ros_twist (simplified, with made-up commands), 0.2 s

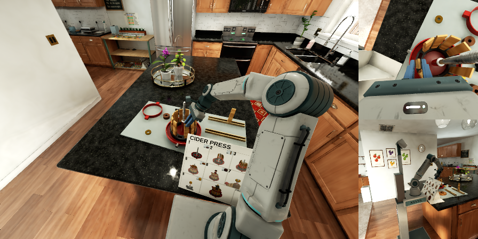R 513 217 189, -19 47 -86, 93 37 0, 18. Base. Head 11 44. Camera 4 166 714, 71 14 -69, 19 -98 0

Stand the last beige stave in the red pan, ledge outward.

twist: {linear: {x: 0.048, y: -0.074, z: 0.065}, angular: {x: 0.00, y: -0.01, z: -0.17}}
gripper: {position: 0.034}
cmd_vel: {linear: {x: 0.000, y: 0.000}, angular: {z: 0.00}}
head: {pan: 0.00, tilt: 0.00}
